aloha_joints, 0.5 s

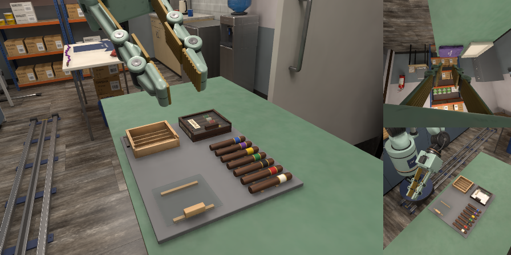R joints 8 28 123 -87 58 -21, 676 -376 1176, 11 -87 -49, 98 1 20, 34. Torso joints 148. Camera 586 -638 1261, 33 81 -49, 91 -40 -5
[0.135, 0.487, 2.142, -1.524, 1.007, -0.358, 0.19, 0.148]

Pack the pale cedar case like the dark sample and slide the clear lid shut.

[0.140, 0.555, 1.841, -0.875, 0.783, -0.349, 0.13, 0.148]
